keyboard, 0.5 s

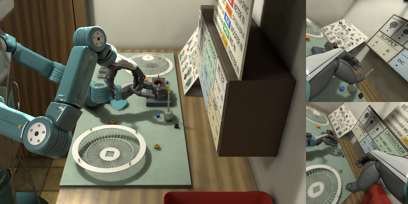R -83 576 958, 0 100 0, 86 0 51, 67, tips 15 6 124, 24 88 125, 6 88 125. L 14 748 1214, 87 7 -49, -49 0 -87, 24, tips 15 -27 124, 23 -66 125, 6 -67 125. Base. Camera 1671, 0 54 84, 100 -1 0

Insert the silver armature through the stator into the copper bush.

R> x1 L> d4 f3 s1
